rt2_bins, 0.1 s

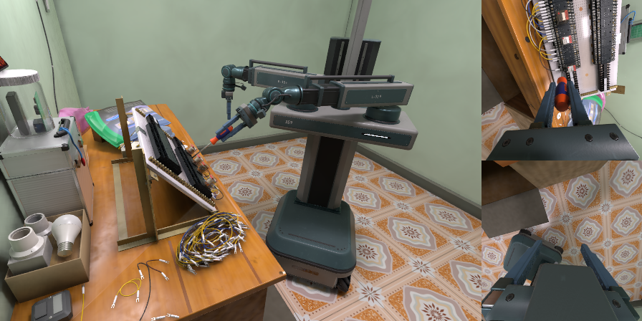R -44 -579 784, 0 0 -100, -91 -42 0, 80. L 463 -404 889, 56 -61 -56, 30 -48 83, 23. Camera 1267 -57 1274, -83 -28 -49, -34 94 4

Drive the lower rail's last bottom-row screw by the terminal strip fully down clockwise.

0 128 128 128 128 128 128 0 128 127 128 154 102 101 255
